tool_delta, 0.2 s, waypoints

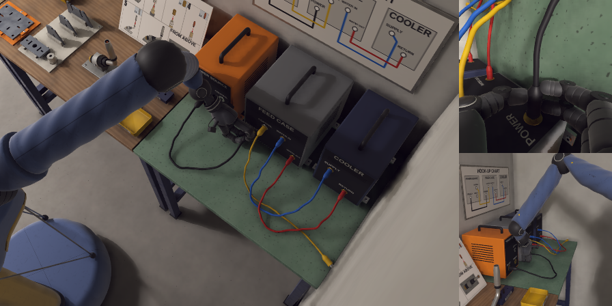R 54 1413 758, 62 71 -35, -57 71 42, 15, tips 0 -21 158, 15 15 159, -15 18 159. Base. Camera 2281, -1 90 45, 100 1 0

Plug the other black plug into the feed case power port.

R493500500500500500486t500513494i500487493m500488495 B500500500
